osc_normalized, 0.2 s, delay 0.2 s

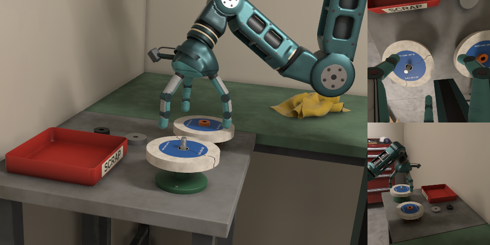R 369 40 128, 0 0 -100, -74 -67 0, 134, tips 0 -75 153, 65 38 153, -65 37 153. Base. Camera 365 1029 434, 2 -95 -31, -100 -4 6

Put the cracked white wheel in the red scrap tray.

[0.023, 0.092, -0.025, -0.007, -0.014, 0.149, -1.00, 0.000, -0.021, -0.005, 0.000, 0.000, 0.000, 0.000, 0.000, 0.000, 0.000, 0.000, 0.000]
